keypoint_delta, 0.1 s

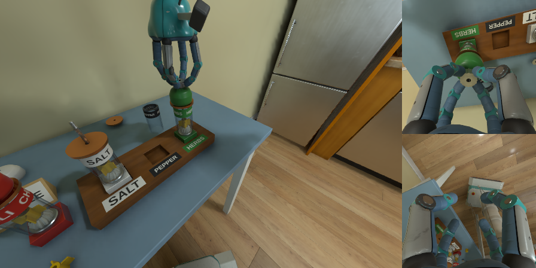R 355 3 222, 0 100 -1, -40 -1 -91, 49, tips 0 -31 123, 32 0 123, 0 31 123, -32 0 123. L -48 109 296, 1 100 0, -22 0 -98, 19, tips 0 16 121, 16 0 122, 0 -16 122, -16 0 122. Base. Head -13 42. Camera 1128, 0 67 74, 100 0 0

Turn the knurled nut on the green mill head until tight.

R500500500502500504498500495t500500500i500500500m500500500r500500500 L500499499502501514497501487t500498499i497500499m500503499r503500499 B500500500 E500499
